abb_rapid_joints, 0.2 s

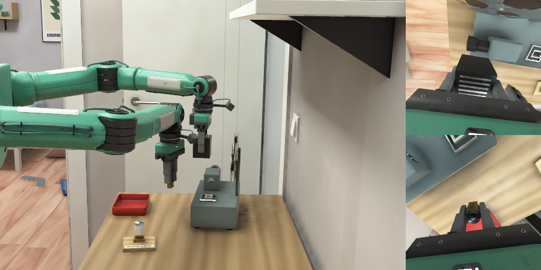R joints 85 -6 -90 63 -96 88 -78, 623 151 928, 1 0 -100, -54 -84 0, 26. L joints 96 34 -98 66 -84 88 -161, 740 277 1000, -1 0 -100, -23 -97 0, 58. Torso joints 631. Base. Camera 531 -1445 1414, 12 97 -21, 99 -12 1
T_ROB_R: MoveAbsJ [84.8,-6.1,-90.2,62.7,-95.7,87.8,-78.2], vmax, fine, tool0;
T_ROB_R: g_MoveTo 25.9;
T_ROB_L: MoveAbsJ [95.9,33.7,-97.6,66.3,-83.6,88.4,-161.4], vmax, fine, tool0;
T_ROB_L: g_MoveTo 57.5;
Set_torso [630.9];
Set_base [0.0,0.0,0.0];

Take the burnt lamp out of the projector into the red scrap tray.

T_ROB_R: MoveAbsJ [83.3,-8.1,-91.0,66.4,-96.4,87.5,-65.4], vmax, fine, tool0;
T_ROB_R: g_MoveTo 0.4;
T_ROB_L: g_MoveTo 47.6;
